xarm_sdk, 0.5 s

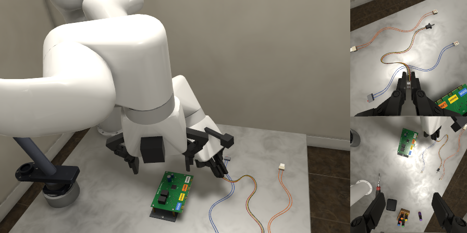R 381 -148 327, -3 15 -99, 99 14 -1, 89. L 476 59 89, 46 -35 -82, -60 -80 1, 9. Camera 500 -514 728, -17 77 -61, 98 15 -10
right.set_servo_cartesian([381.1, -147.6, 326.6, -179.3, -9.0, 98.0])
right.set_gripper_position(850)
left.set_servo_cartesian([476.3, 58.7, 89.1, 179.3, -35.2, -36.4])
left.set_gripper_position(85)

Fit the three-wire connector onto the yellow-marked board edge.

right.set_servo_cartesian([381.1, -147.7, 326.7, -179.4, -9.0, 98.0])
left.set_servo_cartesian([411.4, -4.0, 84.4, 179.9, -34.7, -10.5])
left.set_gripper_position(0)
